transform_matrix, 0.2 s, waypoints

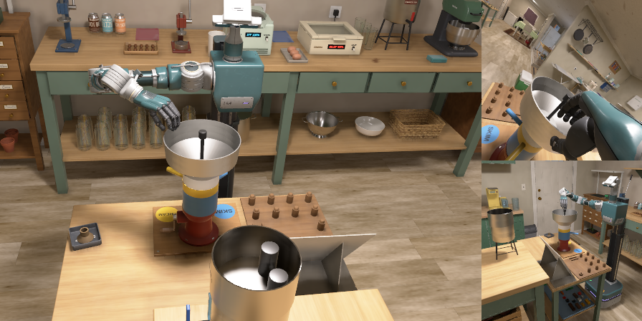R 442 -273 432, 17 36 -92, 39 83 40, 35, tips 15 22 124, 21 72 125, 4 72 125, -12 72 122, -28 75 109. Base. Camera 1783 -324 1209, -81 18 -56, 17 98 8
matrix: -0.905 0.388 0.172 0.442 0.425 0.832 0.357 -0.273 -0.005 0.396 -0.918 0.432; gripper: 0.035; thumb: 0.015 0.022 0.124; index: 0.021 0.072 0.125; middle: 0.004 0.072 0.125; ring: -0.012 0.072 0.122; little: -0.028 0.075 0.109
base: 0.000 0.000 0.000

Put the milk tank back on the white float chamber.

matrix: -0.906 0.388 0.171 0.427 0.424 0.832 0.357 -0.288 -0.004 0.396 -0.918 0.457; gripper: 0.058; thumb: 0.015 0.009 0.124; index: 0.021 0.084 0.125; middle: 0.004 0.084 0.125; ring: -0.012 0.085 0.122; little: -0.027 0.087 0.109
